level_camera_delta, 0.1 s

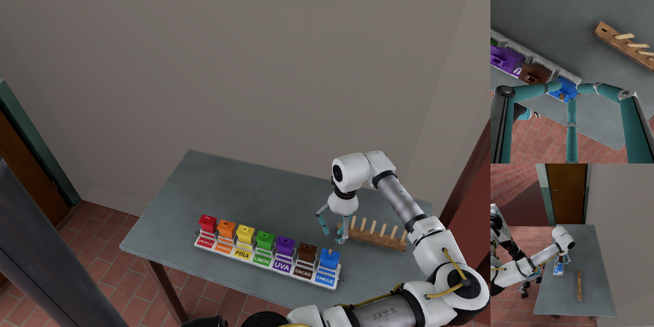R 210 965 635, -3 100 -2, 93 2 -38, 25, tips 0 -27 200, 13 7 199, -14 7 200. Base. Camera 1131, -6 70 71, 100 8 0

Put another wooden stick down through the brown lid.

R541492553501499498506t500502500i505502500m496502500 B500500500
